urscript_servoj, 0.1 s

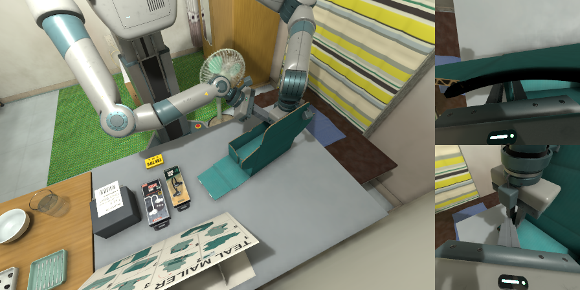R joints 44 7 -80 95 9 -53 56, 586 225 89, 55 59 -59, 64 -75 -14, 0. L joints 65 35 -89 85 69 -77 53, 629 237 30, 0 5 -100, 1 -100 -5, 22. Torso joints 783. Base. Camera 916 -241 661, -51 31 -80, 58 81 -6
servoj([0.7674, 0.1177, -1.4026, 1.6624, 0.1542, -0.9295, 0.9809]) # right
rq_move(255) # right
servoj([1.1419, 0.6180, -1.5557, 1.4907, 1.2034, -1.3526, 0.9297]) # left
rq_move(212) # left
set_torso([0.783])
set_base([0.000, 0.000, 0.0000])

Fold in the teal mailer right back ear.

servoj([0.7712, 0.1113, -1.4150, 1.6404, 0.1763, -0.9373, 0.9710]) # right
rq_move(254) # right
servoj([1.1422, 0.6179, -1.5553, 1.4886, 1.2045, -1.3519, 0.9271]) # left
set_base([0.000, 0.000, -0.0005])
